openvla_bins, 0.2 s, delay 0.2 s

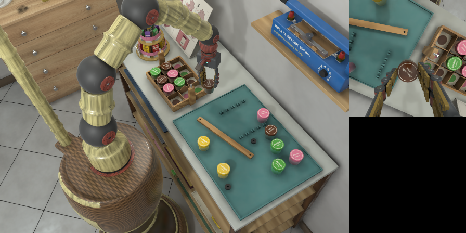R 156 -159 1569, 9 57 82, -86 -37 36, 52. Base. Camera 2199, -8 -57 -82

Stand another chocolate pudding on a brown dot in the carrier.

108 103 147 127 130 132 93 128 128 128
